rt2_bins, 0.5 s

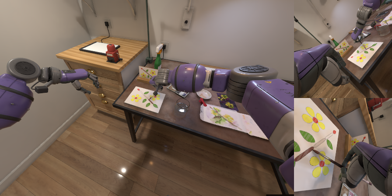R 663 -247 62, 18 -47 -86, 90 43 -4, 0, tips 17 37 106, 19 54 108, 6 45 63, -10 43 56. L 619 131 190, 13 -25 -96, -45 85 -28, 32, tips 15 -23 124, 21 -70 126, 4 -70 125, -13 -71 122. Base. Camera 176 -22 522, 66 -19 -72, -28 -96 0

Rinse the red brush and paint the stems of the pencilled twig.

0 162 140 128 128 128 128 255 129 128 128 128 128 128 128 128 128 128 128 128 128 128 128 128 128 128 171 128 128 128 128 128 128 128 128 128 128 128 128 128 128 128
